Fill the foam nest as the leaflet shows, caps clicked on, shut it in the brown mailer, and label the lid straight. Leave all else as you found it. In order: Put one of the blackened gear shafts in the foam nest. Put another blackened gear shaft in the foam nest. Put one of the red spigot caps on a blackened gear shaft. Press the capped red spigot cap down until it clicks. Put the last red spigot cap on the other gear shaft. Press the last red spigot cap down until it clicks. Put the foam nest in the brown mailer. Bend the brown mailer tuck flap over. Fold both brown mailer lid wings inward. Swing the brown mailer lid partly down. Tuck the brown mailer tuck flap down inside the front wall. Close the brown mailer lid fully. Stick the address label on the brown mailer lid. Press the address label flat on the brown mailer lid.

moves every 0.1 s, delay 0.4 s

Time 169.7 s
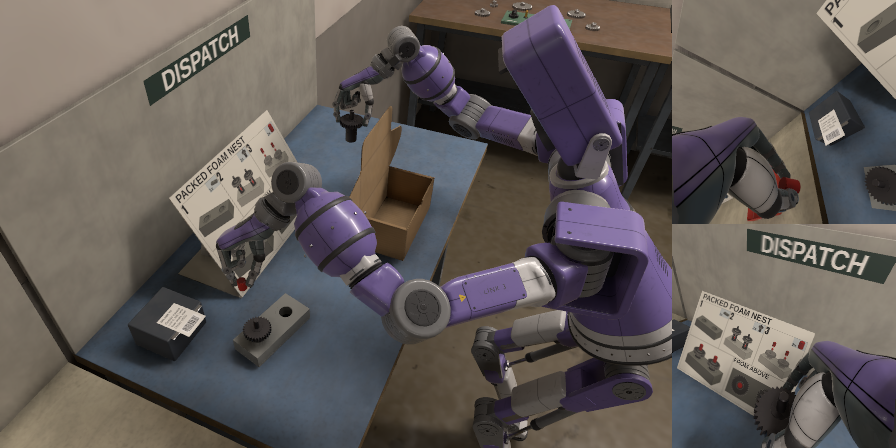C542 R509672541489593464404500527037t515509625i515578625m506545563r490543556e591680558 L457680410497592461600501494005t515467624i516440626m506455562r490457556e532665380

B501532501
B501531501
B500530500
B500528500
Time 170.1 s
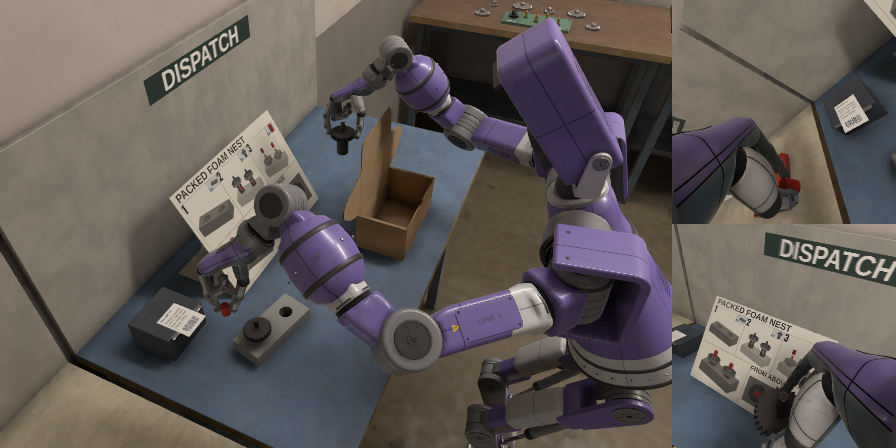C542 R503673525490593464404500527037t515509625i515578625m506545563r490543556e586680544 L451680394497592461600501494005t515467624i516440626m506455562r490457556e527665366

B501527501
B501527501
B501526501
B501525500
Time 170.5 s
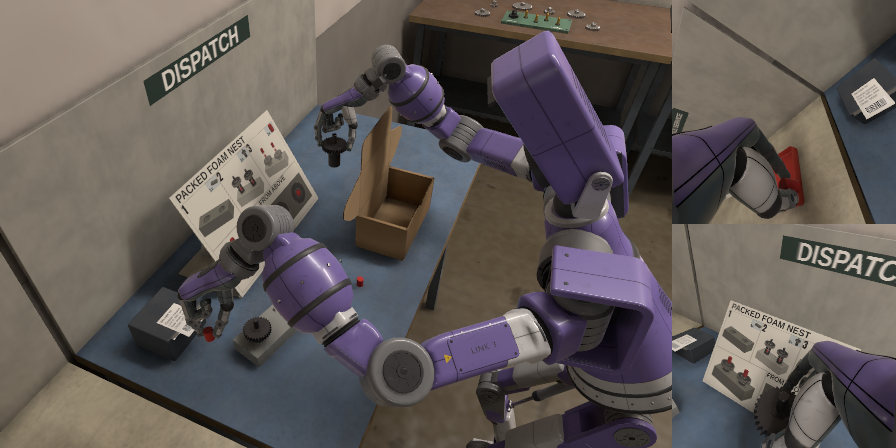C542 R498673514490593464404500526037t515509625i515578625m506545563r490543556e581680531 L446680382497592461600500494005t515468624i516441625m506455562r490457556e522665353

B501523500
B500521501
B500520501
B501520500
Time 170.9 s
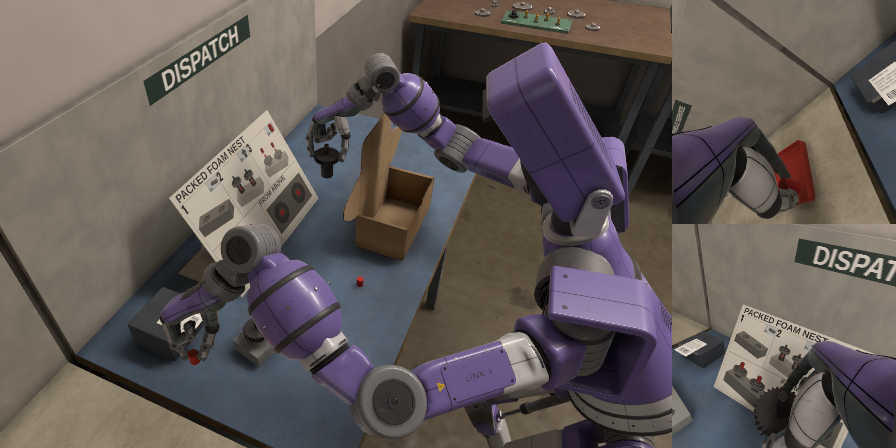C542 R493673501490593464403500526037t515509625i515578625m506545563r490543556e576680520 L442680369497592461600500494005t515468624i516441625m506455562r490457556e518665341

Rt501524497 B501518500
B500517501
B500515501
B501514500
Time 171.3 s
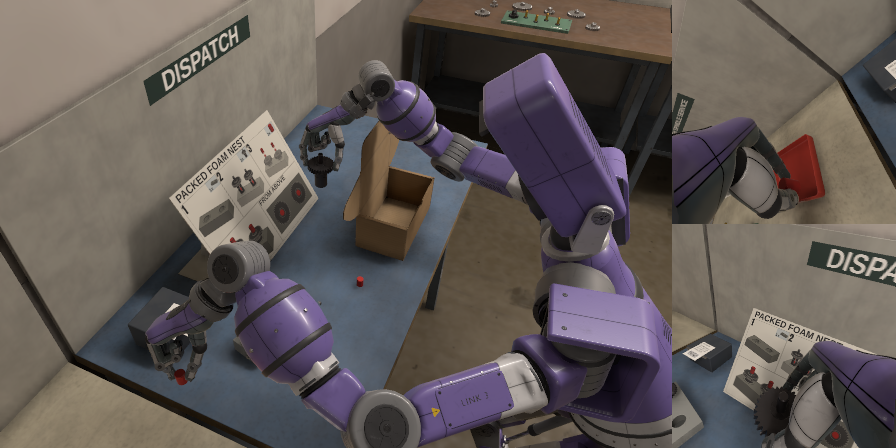C542 R491673493490593463403500526037t515509625i515578625m506545563r490543556e573680511 L439680361497592461600501495005t515468624i516441625m506455562r490457556e515665332

B501513500
B500511500
B500509500
B500508500
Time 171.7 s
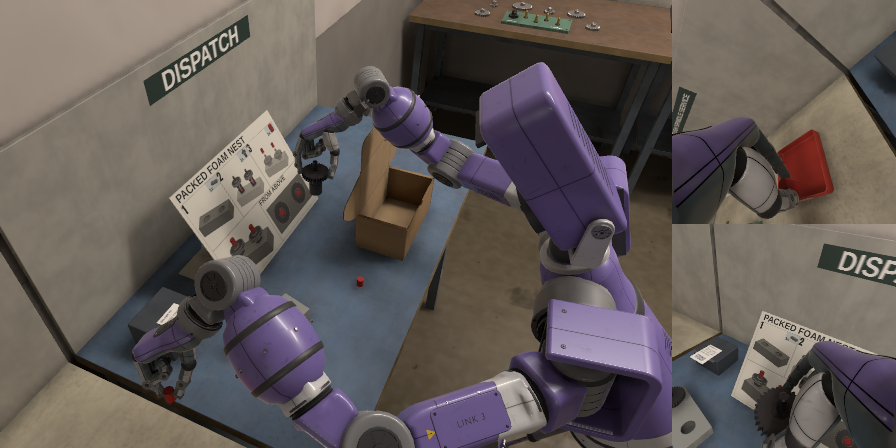C542 R488672485490593464403500526037t514509625i515578625m506545563r490543556e570680504 L436680353497592461600501495005t515468624i516441625m506455562r490457556e512665325

B500507500
B500506500
B500504500
B500502500
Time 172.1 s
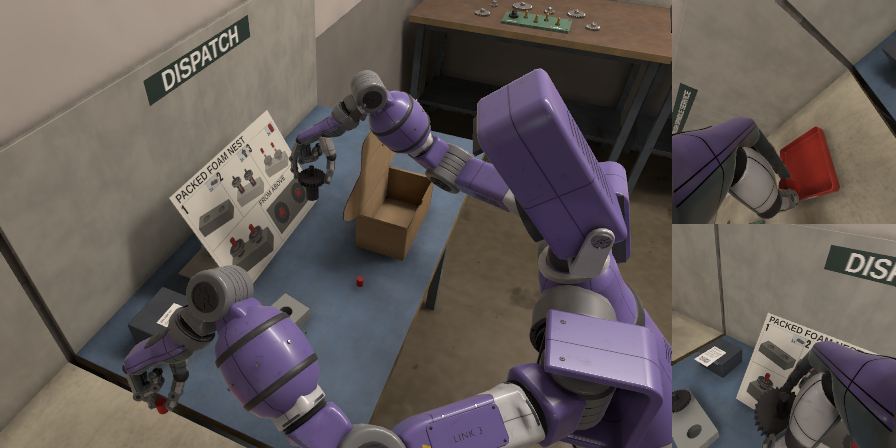C542 R486673481490593463403500526037t514509625i515578625m506545563r490543556e568680499 L435680349497592461600501495005t515468624i516441625m506455562r490457556e511665320

hold
hold
hold
hold
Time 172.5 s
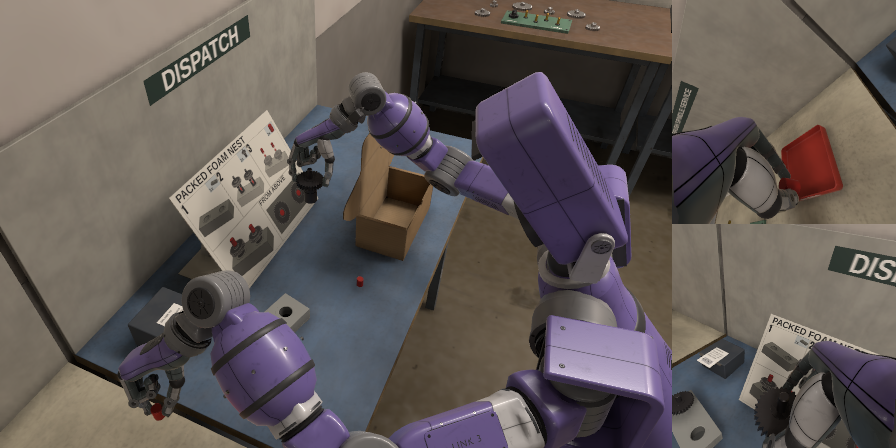C542 R485673479490593464403500526037t514509625i515578625m506545563r490543556e567680496 L434680347497592461600500495005t515468624i516441625m506455562r490457556e510665318

R495512488499498500500
R490525475498497501500 Lt502492498
R488532468499497501500t504524497
R488531467499498500500
R488531467499499500500
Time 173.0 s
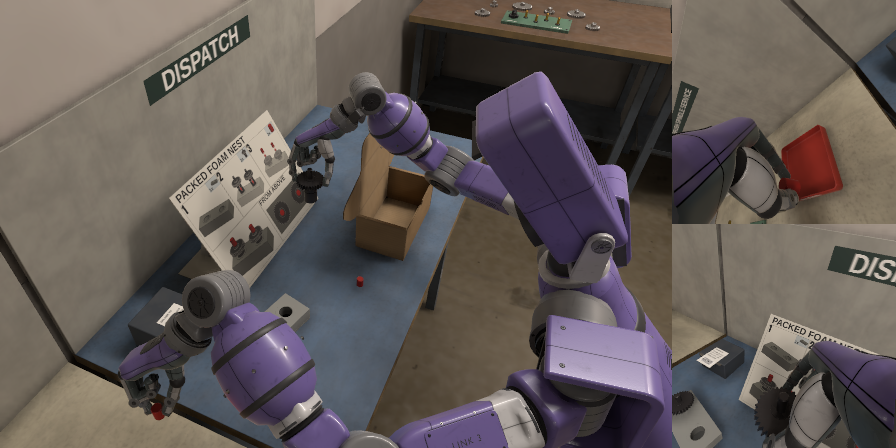C542 R485673479490593463403500526037t514509625i515578625m506545563r490543556e567680496 L434680347497592461600501495005t515468624i516441625m506455562r490457556e510665318

R488532467499499501500
R488532465499498500500
R489530466
R489531466500499500500
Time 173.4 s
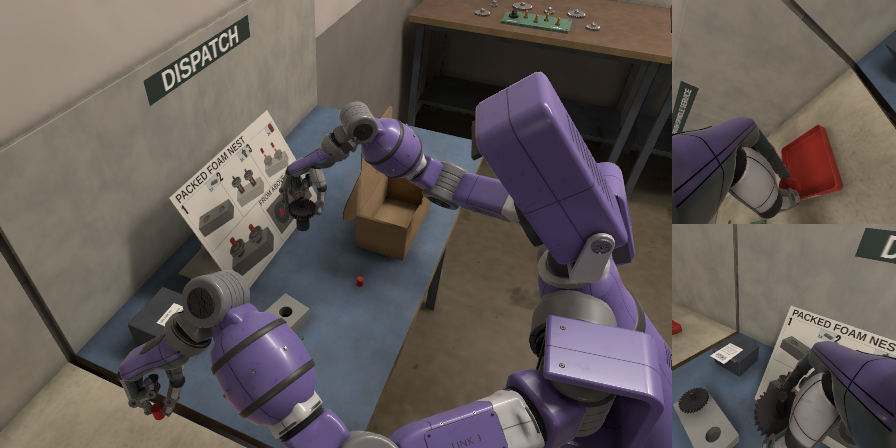C542 R480686466491592461402500522037t515509625i515578625m506545563r490543556e566689492 L434680347497592461600500495005t516468624i516441625m506455562r490457556e510665318

R489531466
R491528471499499500500
R494523477499498500500
R497513487 Lt499491498
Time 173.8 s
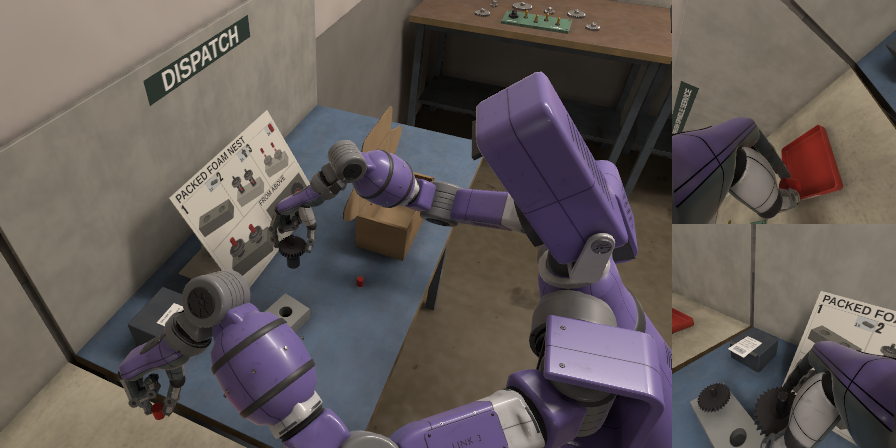C542 R475700451492591460402500520037t515509625i515578625m506545563r490543556e563698485 L434680347497592461600501495005t516468624i516441625m506455562r490457556e510665318

hold
R500498500
hold
R500499500
